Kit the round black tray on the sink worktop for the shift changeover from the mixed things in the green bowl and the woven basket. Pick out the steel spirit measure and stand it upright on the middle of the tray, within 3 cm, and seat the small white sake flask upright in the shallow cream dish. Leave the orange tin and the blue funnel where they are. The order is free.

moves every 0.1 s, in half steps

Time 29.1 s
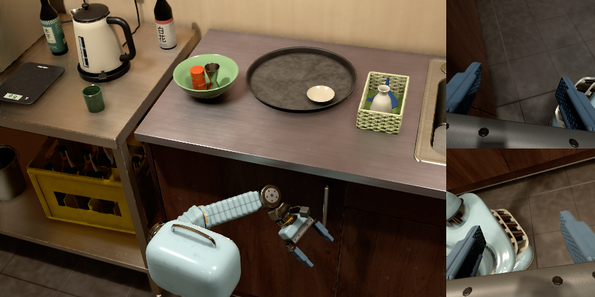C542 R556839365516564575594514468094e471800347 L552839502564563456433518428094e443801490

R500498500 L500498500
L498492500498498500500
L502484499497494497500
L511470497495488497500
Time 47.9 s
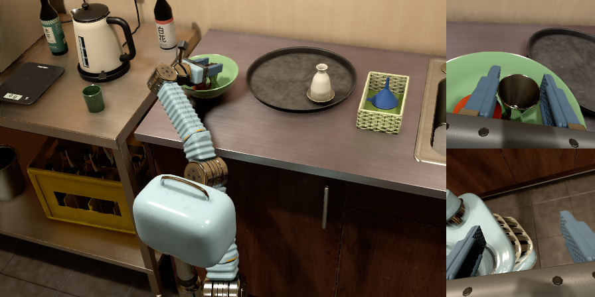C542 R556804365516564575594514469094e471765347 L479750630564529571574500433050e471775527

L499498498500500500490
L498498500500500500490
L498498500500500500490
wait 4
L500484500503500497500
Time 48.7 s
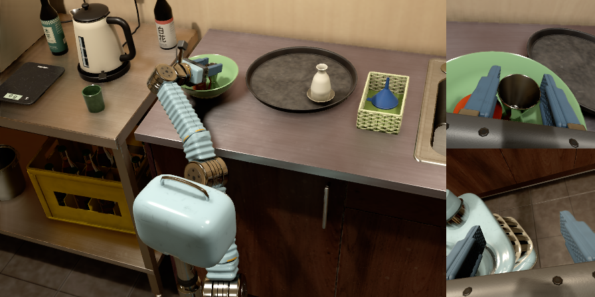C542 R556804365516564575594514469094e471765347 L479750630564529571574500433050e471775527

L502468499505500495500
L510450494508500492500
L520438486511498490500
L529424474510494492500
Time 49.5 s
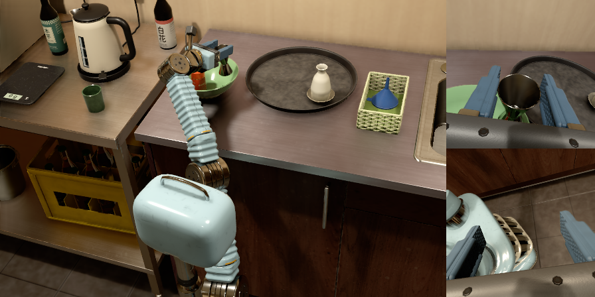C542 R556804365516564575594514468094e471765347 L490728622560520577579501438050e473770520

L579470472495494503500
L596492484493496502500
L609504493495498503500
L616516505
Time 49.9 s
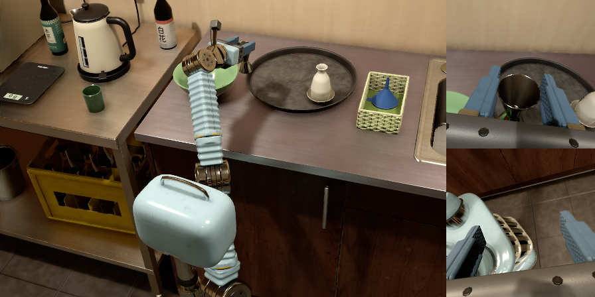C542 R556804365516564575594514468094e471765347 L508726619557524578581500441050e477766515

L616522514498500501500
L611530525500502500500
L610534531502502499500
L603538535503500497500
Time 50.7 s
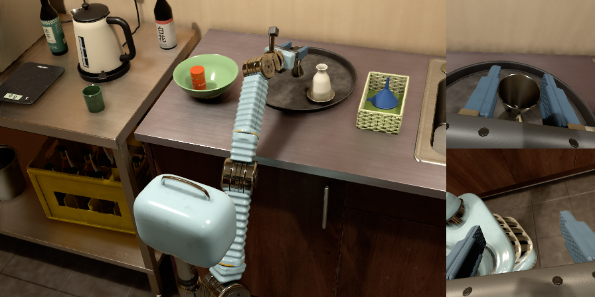C542 R556804365516564575594514468094e471765347 L549741631558523578580500440050e496772522

L521528513495500503500
L507512506
hold
hold
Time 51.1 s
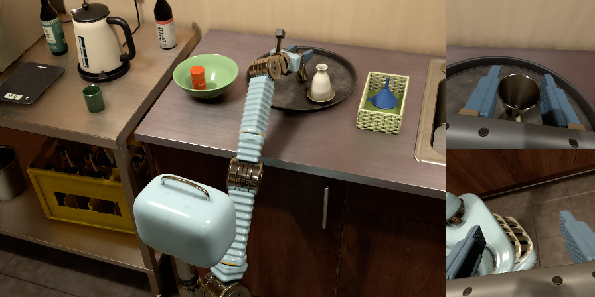C542 R556804365516564575594514469094e471765347 L552746633558526578580500440050e498775524

L497504497500500502500
L498510500497500503500
L498514500497500503500
L498516500497500503500
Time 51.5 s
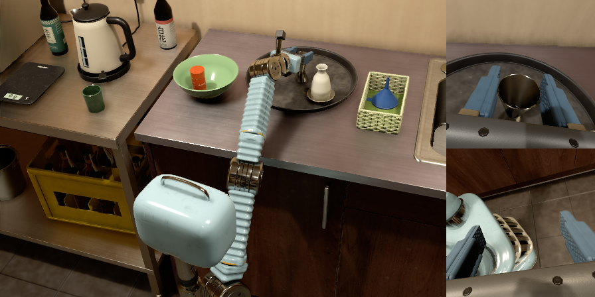C542 R556804365516564575594514469094e471765347 L552748633557528577580500440050e498774524

L499512498
L497508497500500502500
L499504498
L499502498
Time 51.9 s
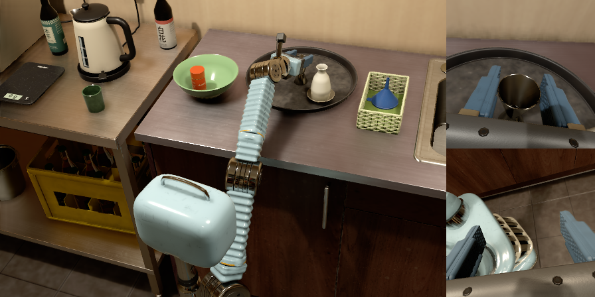C542 R556804365516564575594514469094e471765347 L552751633557529577580501440050e498773522

hold
L498502500498500501535
hold
L498500500500500500500
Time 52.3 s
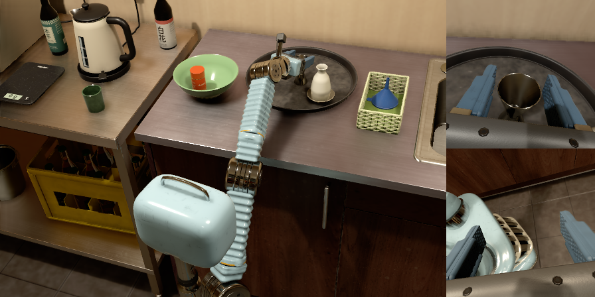C542 R556804365516564575594514469094e471765347 L552751633557530577580501440067e498773522

hold
hold
L499496498
hold
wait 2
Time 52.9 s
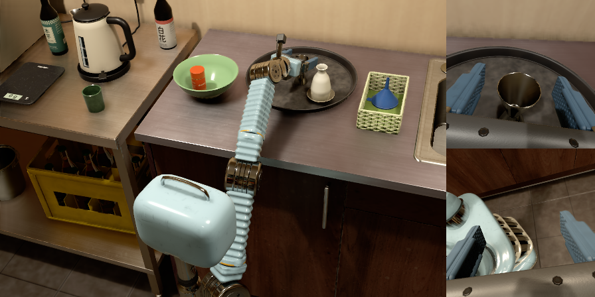C542 R556804365516564575594514469094e471765347 L552751633557529577580501440085e497773521

L493488494
L487480487500502500500
L478468478500504500500
L472460471500506500500
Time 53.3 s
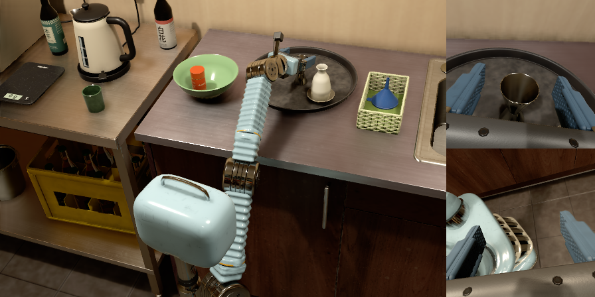C542 R556804365516564575594514469094e471765347 L549747631558529576579501439085e496772521

L468452461500506498500
L465448450500506498500
L469452447500506500500
L479460452500506502500
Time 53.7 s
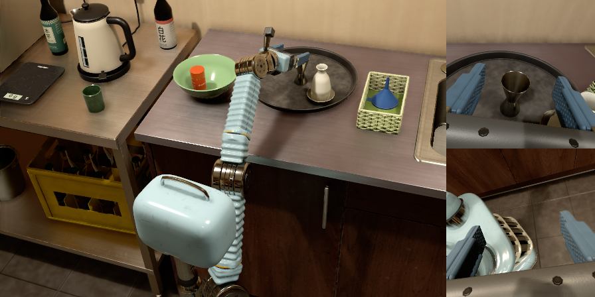C542 R556804365516564575594514469094e471765347 L543738621561529574577501436085e489768516

L489472462
L492480473500504500500
L496490485
L498496493
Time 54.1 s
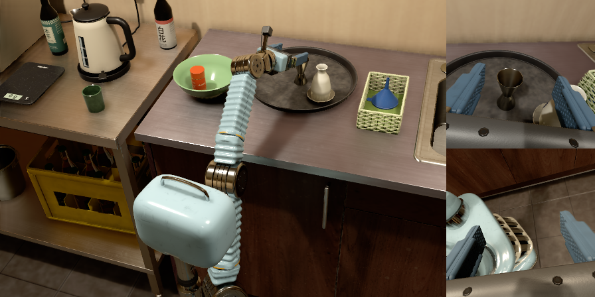C542 R556804365516564575594514469094e471765347 L542736617563529572575501434085e486766514

hold
hold
hold
hold
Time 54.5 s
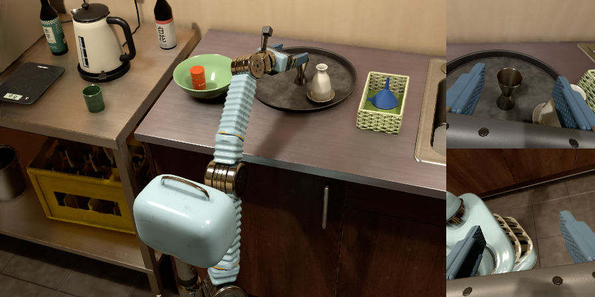C542 R556804365516564575594514469094e471765347 L542736617563529572575501434085e486766513

hold
hold
hold
hold
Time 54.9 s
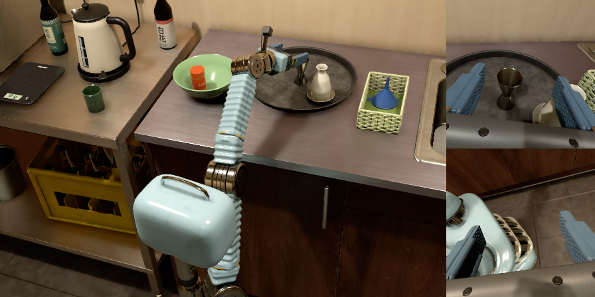C542 R556804365516564575594514469094e471765347 L542736617563529572575501434085e486766513

done
